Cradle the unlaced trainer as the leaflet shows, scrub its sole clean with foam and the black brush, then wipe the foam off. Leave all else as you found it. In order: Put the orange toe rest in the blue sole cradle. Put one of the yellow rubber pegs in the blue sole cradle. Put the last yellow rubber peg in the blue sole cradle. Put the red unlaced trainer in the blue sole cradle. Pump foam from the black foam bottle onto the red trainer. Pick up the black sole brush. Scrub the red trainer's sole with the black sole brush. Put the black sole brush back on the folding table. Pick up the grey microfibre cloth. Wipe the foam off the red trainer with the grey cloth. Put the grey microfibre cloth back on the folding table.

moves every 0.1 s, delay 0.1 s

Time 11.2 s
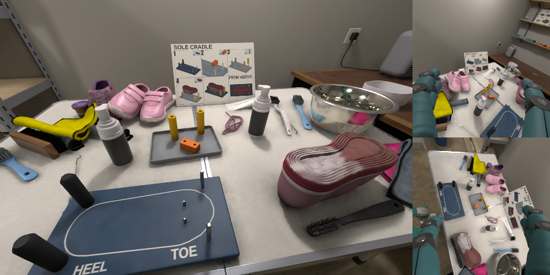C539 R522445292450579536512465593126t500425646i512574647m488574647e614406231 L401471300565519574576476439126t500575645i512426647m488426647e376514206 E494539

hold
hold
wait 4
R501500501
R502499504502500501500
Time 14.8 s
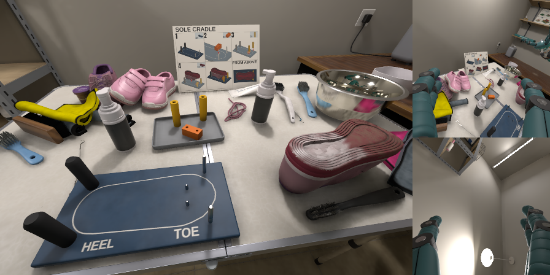C541 R525444333414463536491442419126t500425646i512574647m488574647e627478258 L402469301565519573576476439126t500575645i512426647m488426647e376513208 E494541

R461521482541497482500
R460526480541495483500
R461531478541493483500
R462535478541492483500e480503521
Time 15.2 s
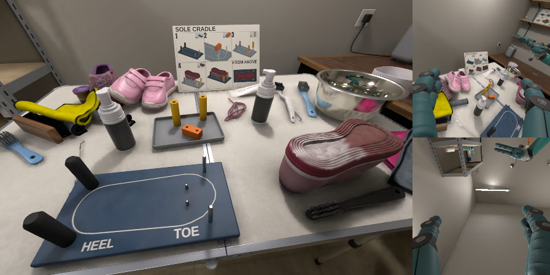C541 R507455324404473509490505401126t500425646i512574647m488574647e619481268 L402469301565519573576476439126t500575645i512426647m488426647e376513208 E494541

R464539479541491483500e479502520
R467543481540490483500e478499520
R471545482540488484500
R475547484538486484500
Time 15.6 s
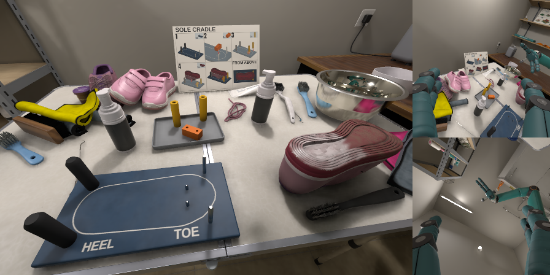C541 R492474314401500485512563423126t500425646i512574647m488574647e610482277 L402470301565519573576476439126t500575645i512426647m488426647e376513208 E494541

R479548488537485484500
R483547492536484484500
R488546496535483484500
R492543500533483485500
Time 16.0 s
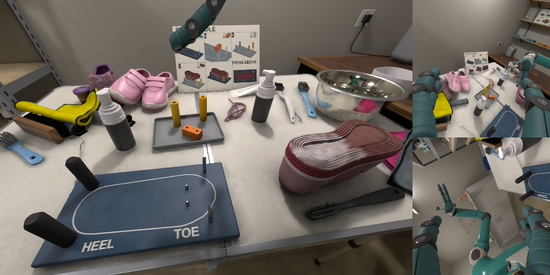C541 R483496309411536472543587474126t500425646i512574647m488574647e600480286 L402470301565519573576476439126t500575645i512426647m488426647e376513208 E494541

R496540503531483485500e479493513
R499537507530483485500e479493512
R501534510528483485500e480491511
R503529512526484485500e481490510
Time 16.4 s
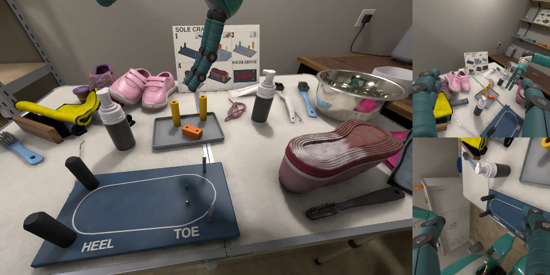C541 R482514311430567475561574528126t500425646i512574647m488574647e591477292 L402470301565519573576476439126t500575645i512426647m488426647e376513208 E494541

R504525514524484486500e482491509
R505521516522485487500e482491508
R506517517519487487500e484491506
R506513517518488487500e485491505
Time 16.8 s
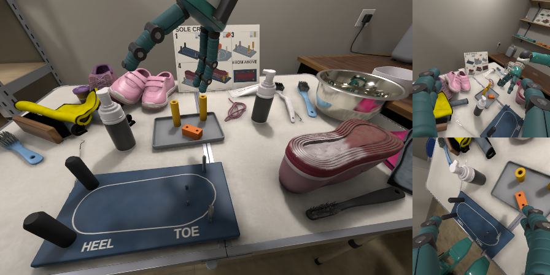C541 R485525318451587488562544565126t500425646i512574647m488574647e583473295 L402469301565519573576476439126t500575645i512426647m488426647e376513208 E494541

R506510516516489488500e487493505
R505507515514490490500
R504505514512491491500
R504503512510492492500
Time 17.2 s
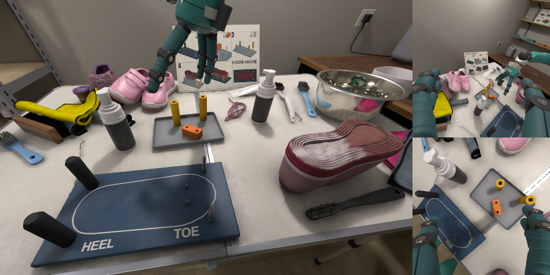C541 R488529326468595503555517582126t500425646i512574647m488574647e577470298 L402469301565519573575476439126t500575645i512426647m488426647e376513208 E494541

R503502510508494493500
R503501508507496495500
R502500506505497497500
R501501503502498498500
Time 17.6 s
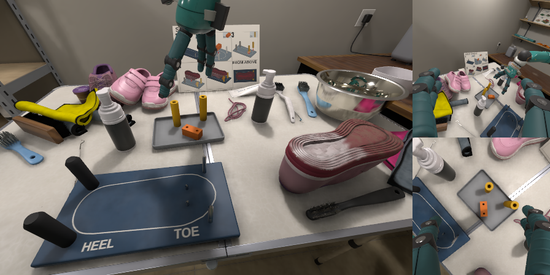C541 R489530330476596511549502587126t500425646i512574647m488574647e574467299 L402469301565519573575476439126t500575645i512426647m488426647e376513208 E494541

hold
R500500500
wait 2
Rt500503500i500497500m500497500
Rt500512500i500488500m500488500
Rt500512500
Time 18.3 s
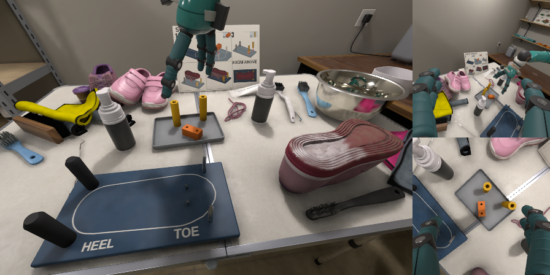C541 R490530331477597512548500588126t500427646i512571647m488571647e573467299 L402469301565519573575476439126t500575645i512426647m488426647e376513208 E494541

Rt500510499i500490499m500490499
Rt500507499i500489499m500489499
Rt500506500i500489500m500489500
Rt500506500i500488500m500488500
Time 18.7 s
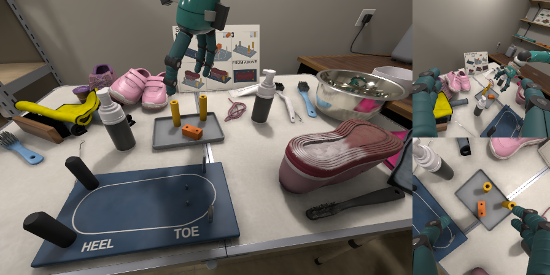C541 R490530330477597512548500588098t500441645i512555646m488556646e573467299 L402469301565519573575476439126t500575645i512426647m488426647e376513208 E494541

Rt500506500i500487500m500487500
Rt500507500i500488500m500488500
Rt500508500i500488500m500488500
Rt500509500i500489500m500488500
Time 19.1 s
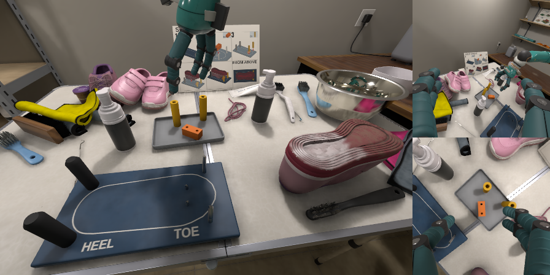C541 R490530330477597512548500588076t500449646i512541646m488541646e573467299 L402469301565519573575476439126t500575645i512426647m488426647e376513208 E494541

Rt500509500i500495500m500495500
Rt500509500i500495500m500495500
Rt500511500
Rt500502500
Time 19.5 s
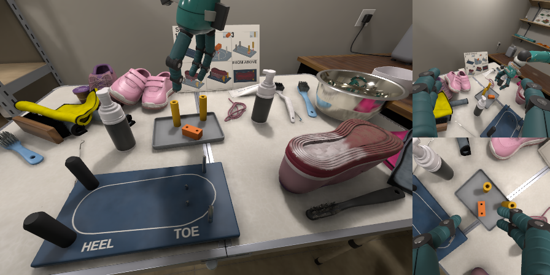C541 R490530330477597512548500588056t500460646i512533647m488532647e573467299 L402469301565519573575476439126t500575645i512426647m488426647e376513208 E494541

Rt500509499i500491499m500492499
Rt500505500i500499500m500499500
Rt500509499i500495499m500495499
Rt500501500i500504500m500503500
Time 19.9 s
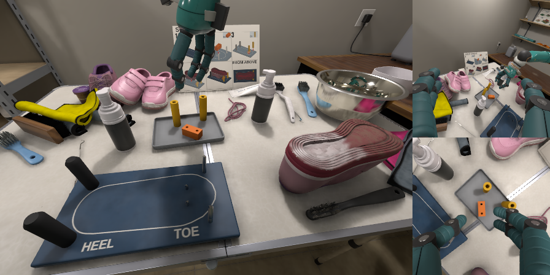C541 R490530330477597512548500588043t500468645i512528646m488528646e573467299 L402469301565519573575476439126t500575645i512426647m488426647e376513208 E494541

hold
hold
R500499500
hold
hold
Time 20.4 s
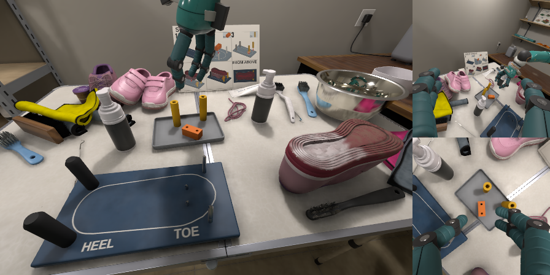C541 R490530330477597512548500588045t500469645i512531646m488530646e573467299 L402469301565519573575476439126t500575645i512426647m488426647e376513208 E494541

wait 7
R500499500
hold
hold
hold
hold
hold
hold
R500501500
R500507500
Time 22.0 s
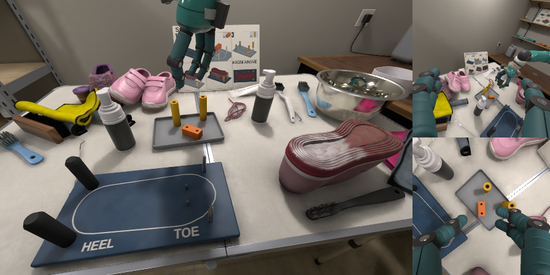C541 R490530331477597512548500588045t500469645i512531646m488530646e573466299 L402469301565519573575476439126t500575645i512426647m488426647e376513208 E494541

R500516500
R499527500
R500536500501501500500
R500539500
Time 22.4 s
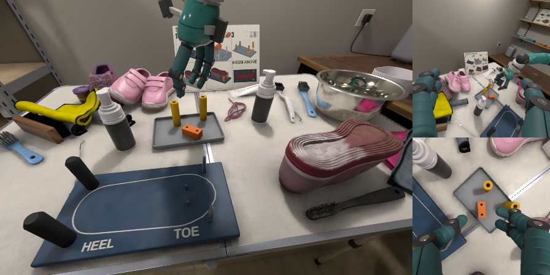C541 R489537330477597512548500588045t500469645i512531646m488530646e572470299 L402469301565519573575476439126t500575645i512426647m488426647e376513208 E494541

R499538499
R500533500
R500527500
R500523500
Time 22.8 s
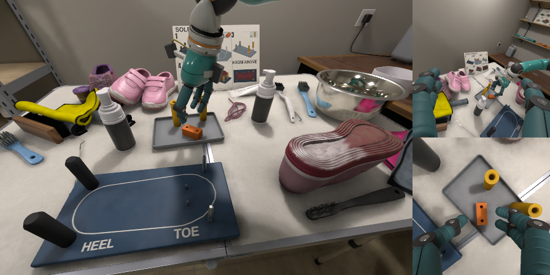C541 R489553330477597513548500588045t500469645i512531646m488530646e570479297 L402469301565519573576476439126t500575645i512426647m488426647e376513208 E494541

R500523499
R500519500
R501514500
R500507500
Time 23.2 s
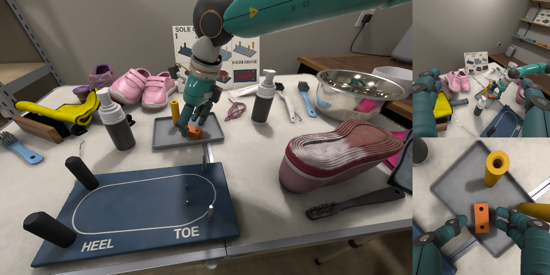C541 R489563330477597513548500588045t500469645i512531646m488530646e569484296 L402469301565519573576476439126t500575645i512426647m488426647e376513208 E494541

R500502500
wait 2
Rt500504500i500496500m500496500
hold
Rt500504500i500496500m500496500
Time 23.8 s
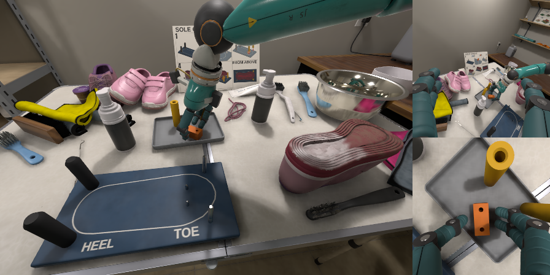C541 R489565330477596513548500588042t500470645i512529646m488529646e568486296 L402469301565519573575476439126t500575645i512426647m488426647e376513208 E494541

Rt500504500i500496500m500496500
Rt500504500i500496500m500496500
Rt500504500i500496500m500496500
Rt500504500i500496500m500496500
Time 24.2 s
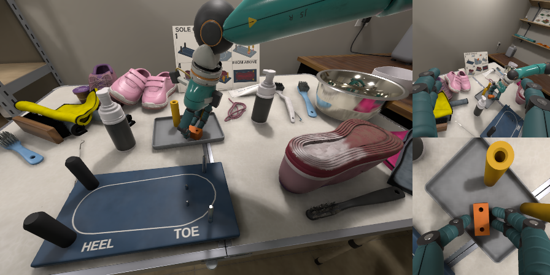C541 R489565330477596513548500588032t500475645i512525646m488524646e568486296 L402469301565519573575476439126t500575645i512426647m488426647e376513208 E494541

Rt500504501i500496501m500496501
Rt500504501i500496501m500496501
Rt500505500i500496500m500496500
Rt500506500i500494500m500494500
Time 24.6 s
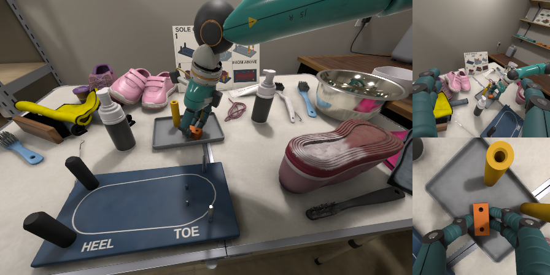C541 R489565330477596513548500588023t500480646i512520647m488520647e568486296 L402469301565519573575476439126t500575645i512426647m488426647e376513208 E494541

Rt500501500i500497500m500499500
Rt500507497i500495498m500495498
Rt500513494i500491496m500490496
Rt500519492i500487495m500486495
Ri500487495m500486495
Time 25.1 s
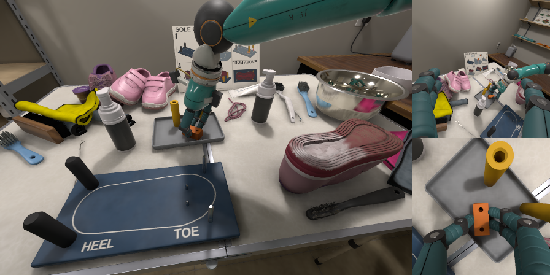C541 R489565330477597513548500588020t500482646i512518647m488518647e568485296 L402469301565519573575476439126t500575645i512426647m488426647e376513208 E494541

R500495500
R500484500t500517493i500486495
R500473494500504500500
R500466481500511500500
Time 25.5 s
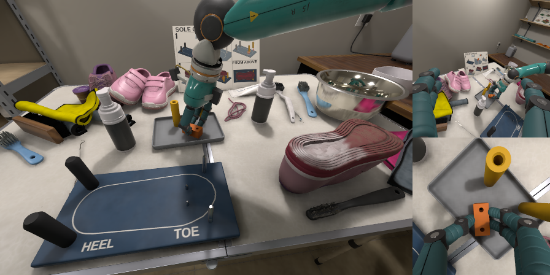C541 R489562330477597513548500587019t500483645i512518646m488518647e569484296 L402469301565519573575476439126t500575645i512426647m488426647e376513208 E494541

R500470469500518500500
R500483460500523500500
R500495455500526500500
R500500452499528500500
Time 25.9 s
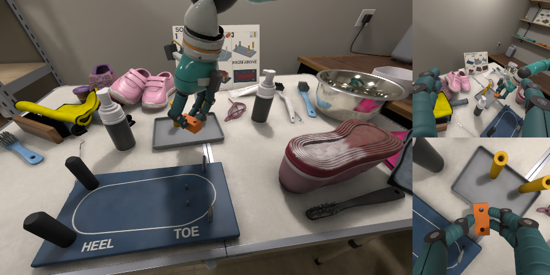C541 R489550318481596519568500573019t500483645i512518646m488518647e573479297 L402469301565519573575476439126t500575645i512426647m488426647e376513208 E494541

R500500450499528500500
R500501450500528500500
R500505453500527500500
R500514457499525499500
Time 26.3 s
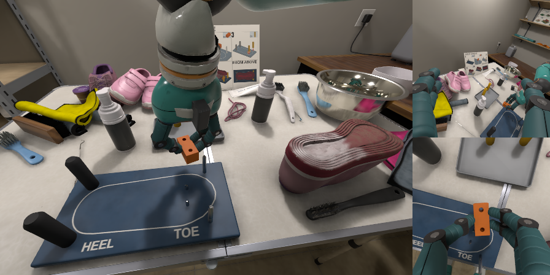C541 R490550296490596525592500538019t500483645i512518646m488518647e569486295 L402469301565519573575476439126t500575645i512426647m488426647e376513208 E494541

R500518467499519499500
R500516482500509500500
R500511494
hold
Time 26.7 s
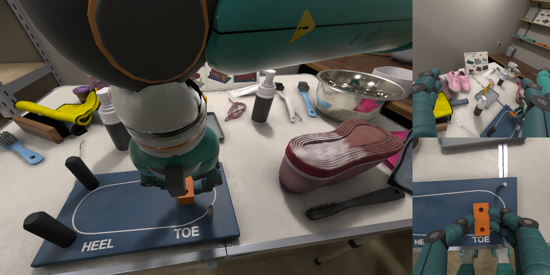C541 R490556282497597526599500512019t500483645i512518646m488518647e562496292 L402469301565519573575476439126t500575645i512426647m488426647e376513208 E494541

hold
hold
R499502502
R499504504501501499500
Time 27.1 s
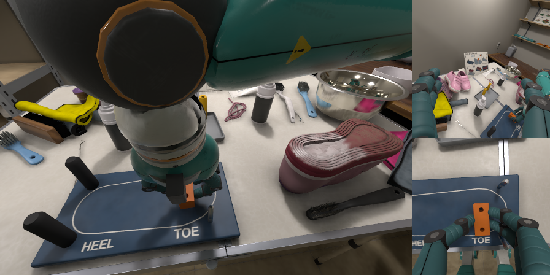C541 R490557282497597526599500512019t500483645i512518646m488518647e562497291 L402469301565519573575476439126t500575645i512426647m488426647e376513208 E494541

R499505503
R500506501
R500508500
R500509500
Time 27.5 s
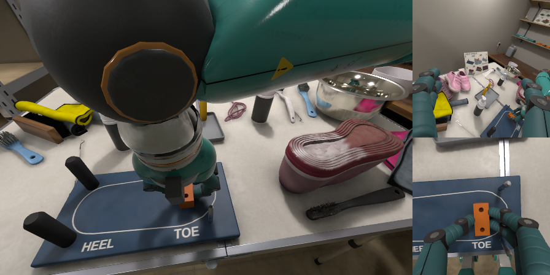C541 R489560283498596527599499511019t500483645i512518646m488518647e561497291 L402469301565519573575476439126t500575645i512426647m488426647e376513208 E494541

hold
R500501500
hold
hold
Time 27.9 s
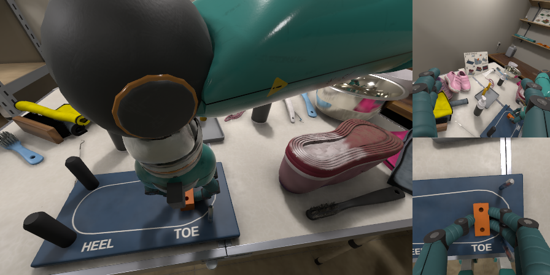C541 R489562283498596527599499511019t500483645i512518646m488518647e561498291 L402469301565519573575476439126t500575645i512426647m488426647e376513208 E494541

Rt500509497i500493498m500493498
Rt500501500i500499500m500499500
Rt500499500i500501500m500501500
Rt500497500i500503500m500503500
Rt500497500i500504500m500504500
Rt500492500i500508500m500508500
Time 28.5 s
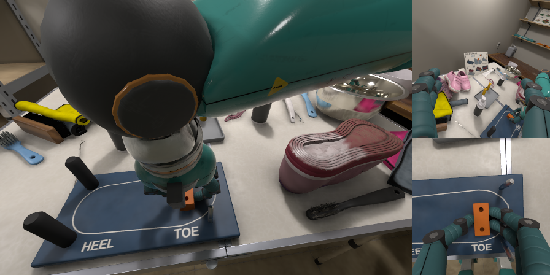C541 R489562283498596527599499511023t500480646i512520647m488520647e561498291 L402469301565519573575476439126t500575645i512426647m488426647e376513208 E494541

Rt500489500i500510500m500510500
hold
hold
hold
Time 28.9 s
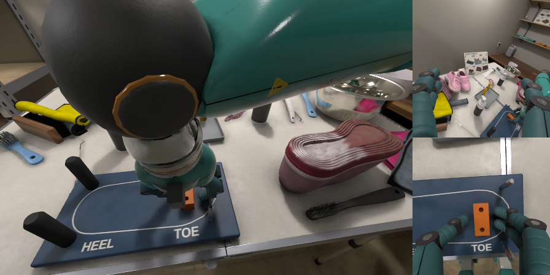C541 R489562283498596527599499511043t500470646i512530647m488530647e561498291 L402469301565519573575476439126t500575645i512426647m488426647e376513208 E494541

hold
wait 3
R500494501
R500483502
R497475512500501500500
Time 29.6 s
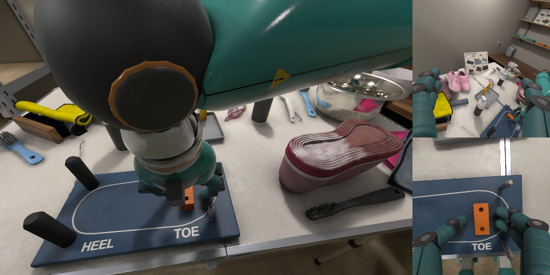C541 R489560283498596527599499511046t500468646i512531647m488531647e561498291 L402469301565519573575476439126t500575645i512426647m488426647e376513208 E494541

R494472526500504500500
R491475538500507500500
R489484546500508500500
R488491549500508500500
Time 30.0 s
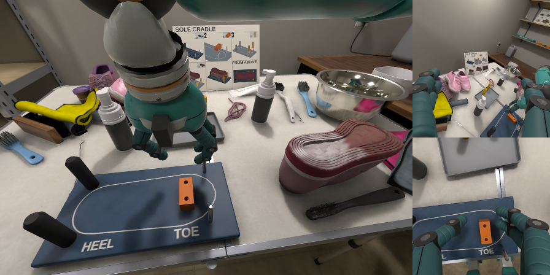C541 R486549296500596527600499504046t500468646i512531647m488531647e560491294 L402469301565519573575476439126t500575645i512426647m488426647e376513208 E494541

R488492550500507501500
R488492550500507501500
R488493550500508501500
R488493549500508501500
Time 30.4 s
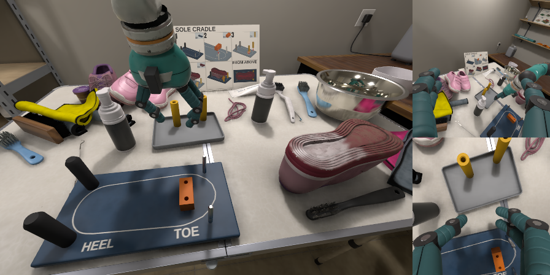C541 R481545319503597526600499492046t500468646i512531647m488531647e555485296 L402469301565519573576476439126t500575645i512426647m488426647e376513208 E494541

R488493549500508500500
R489493544501507500500
R492494534501505501500
R496497521501503501500
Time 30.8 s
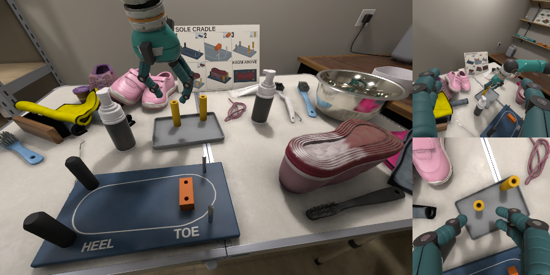C541 R477542339505597525598499481046t500468646i512531647m488531647e544480297 L402469301565519573576476439126t500575645i512426647m488426647e376513208 E494541

hold
hold
R500500500
hold
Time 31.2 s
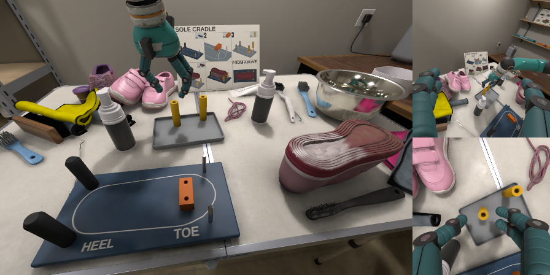C541 R476542343505597526598500479046t500468646i512531647m488531647e540479296 L402469301565519573575476439126t500575645i512426647m488426647e376513208 E494541

R500504500
R500512501
R499519501
R500522500
R500520500
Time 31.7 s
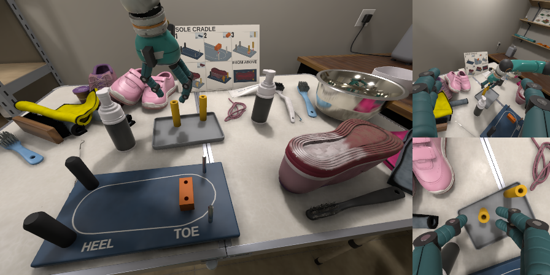C541 R476547343505597526598500479046t500468646i512531647m488531647e539481295 L402469301565519573575476439126t500575645i512426647m488426647e376513208 E494541

R500515500
R500509500
R501504500500501500500
R500501500
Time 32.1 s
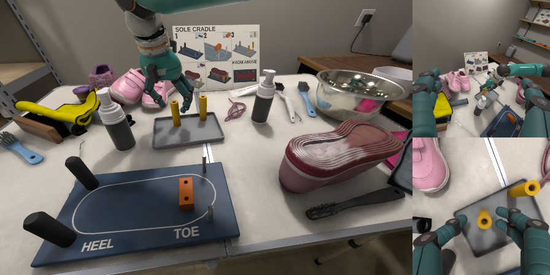C541 R476553343505597526598500479046t500468646i512531647m488531647e538484294 L402469301565519573575476439126t500575645i512426647m488426647e376513208 E494541

hold
hold
Rt500506500i500494500m500494500
hold
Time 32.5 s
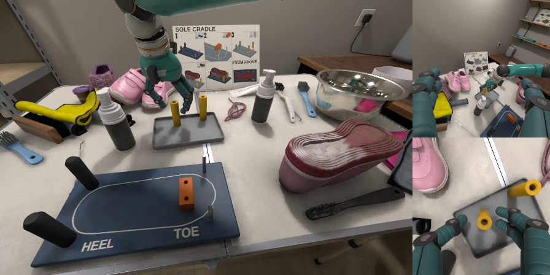C541 R476554343506597526598500478046t500469646i512531647m488531647e538485294 L402469301565519573575476439126t500575645i512426647m488426647e376513208 E494541

Rt500506500i500494500m500494500
Rt500506500i500494500m500494500
Rt500506500i500494500m500494500
Rt500506500i500494500m500494500
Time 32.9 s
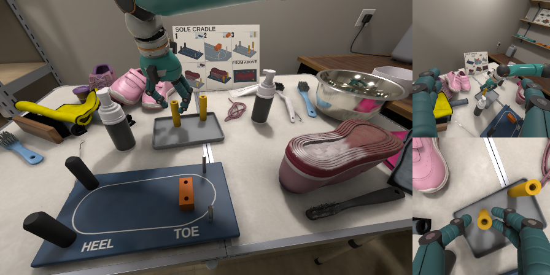C541 R476554343505597526598500478030t500477646i512523647m488523647e538484294 L402469301565519573575476439126t500575645i512426647m488426647e376513208 E494541

Rt500506500i500494500m500494500
Rt500506500i500494500m500494500
Rt500506500i500494500m500494500
Rt500506500i500494500m500497500
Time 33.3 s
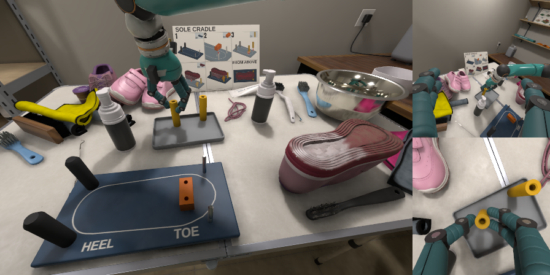C541 R476554343505597526598500478016t500484646i512516647m488517647e538484294 L402469301565519573575476439126t500575645i512426647m488426647e376513208 E494541

Rt500500499i500497499m500499499
Rt500507496i500495497m500493497
Rt500514493i500490495m500488495
Ri500491496m500489496
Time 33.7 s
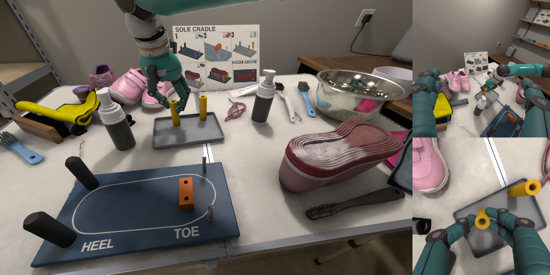C541 R476554343505597526598500478013t500485645i512514646m488516647e538484294 L402469301565519573575476439126t500575645i512426647m488426647e376513208 E494541

R501495498t500513495
R502484494e507497502
R506479483e517497505
R511481466i500491497e527499506
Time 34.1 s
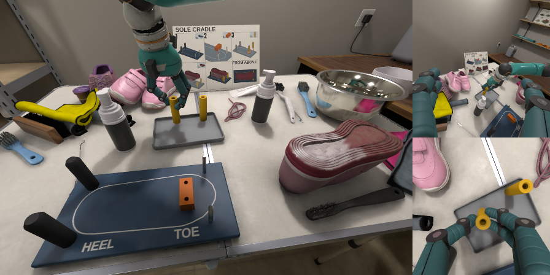C541 R476549341505596526598500478012t500486645i512514646m488515647e540484294 L402470301565519573575476439126t500575645i512426647m488426647e376513208 E494541

R515486455t500513495m500489496e531503505
R516487451500501500500t500515494i500489496m500487495
R517490450t500516493i500488496m500486495
R517489450499501499500t500517492i500487495m500485494
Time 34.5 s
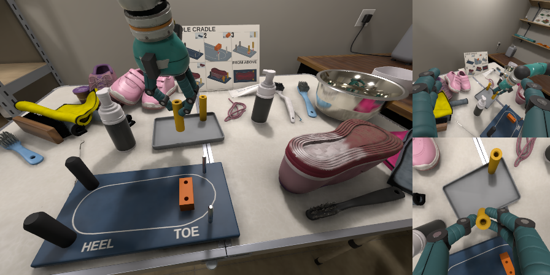C541 R483543321505596526598501478012t500486645i512514646m488515647e553485296 L402470301565519573575476439126t500575645i512426647m488426647e376513208 E494541

R517489450
R516489450e511491503
R516490450499501500500e506477507
R517490450e501471508
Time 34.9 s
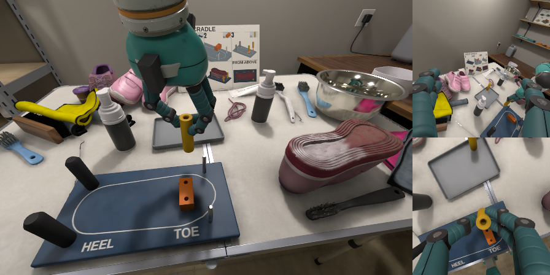C541 R490538299505596526597501477011t500486645i512514646m488515647e560484297 L402469301565519573575476439126t500575645i512426647m488426647e376513208 E494541

R517490449499501499500e495474506
R516491449e490478504
R513496459499501500500e488483503
R507504477e491490502
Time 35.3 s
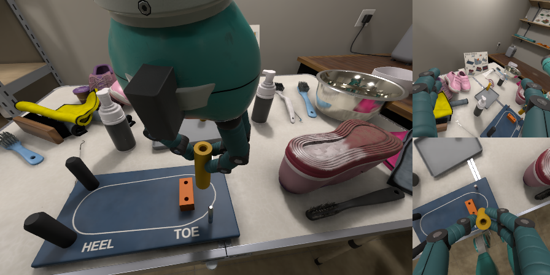C541 R497534277506596526597501476011t500486645i512514646m488515647e559473299 L402470301565519573575476439126t500575645i512426647m488426647e376513208 E494541

R503506491e494496500
hold
hold
hold
R500504500497500498500
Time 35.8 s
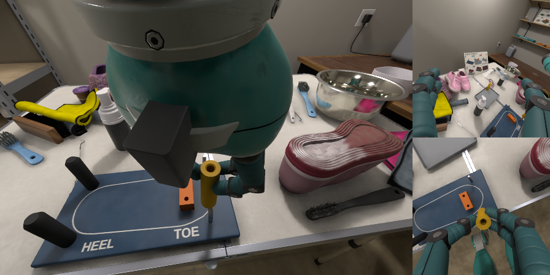C541 R499535273506597525597500476011t500486645i512514646m488515647e556470300 L402469301565519573575476439126t500575645i512426647m488426647e376513208 E494541

R501508500496500497500
R501509500497500498500
R500509500
R500512500
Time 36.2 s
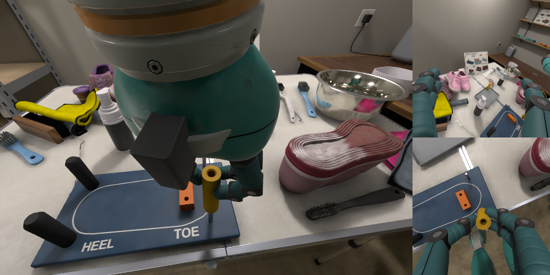C541 R499538273509597521597496476011t500486645i512514646m488515647e557472300 L402470301565519573575476439126t500575645i512426647m488426647e376513208 E494541

R500517500
R500521500
R500522500
R500518500
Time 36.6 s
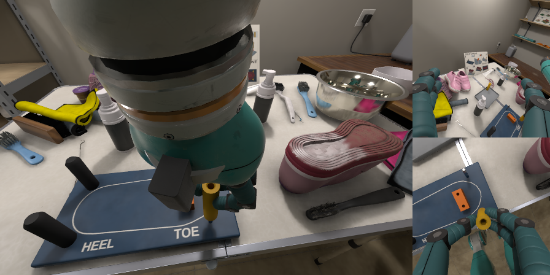C541 R499545273509597521597496476011t500486645i512514646m488515647e557476299 L402470301565519573575476439126t500575645i512426647m488426647e376513208 E494541

R500512500
R500506500
R500502500
hold
